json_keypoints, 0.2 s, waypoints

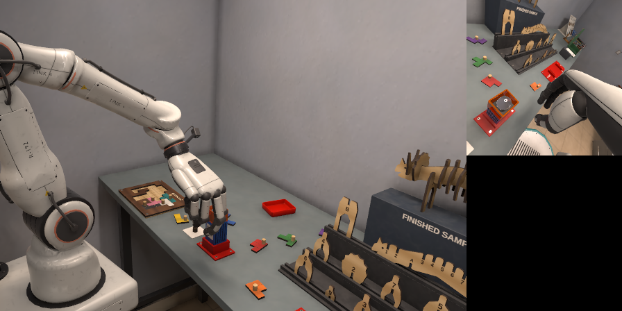R 374 -130 140, 0 2 -100, 9 -100 -2, 25, tips 21 43 177, 34 90 178, 9 89 178, -14 57 94, -30 56 84. Base. Camera -255 -775 665, 70 62 -34, 67 -74 5
{"arm": {"points": [373.4, -131.5, 260.4, 371.6, -107.1, 140.7, 375.5, -152.0, 140.0], "thumb": [21.3, 43.2, 176.9], "index": [33.9, 89.7, 178.4], "middle": [8.9, 89.4, 178.0], "ring": [-13.7, 56.8, 94.1], "little": [-30.5, 55.7, 84.2]}, "base": [0.0, 0.0, 0.000]}

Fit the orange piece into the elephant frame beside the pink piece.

{"arm": {"points": [378.6, -183.1, 246.5, 379.7, -161.8, 126.3, 378.3, -206.8, 126.8], "thumb": [21.4, 42.7, 176.9], "index": [33.9, 90.2, 178.5], "middle": [8.9, 89.9, 178.0], "ring": [-13.7, 57.3, 93.7], "little": [-30.1, 55.9, 83.7]}, "base": [0.0, -0.1, 0.000]}
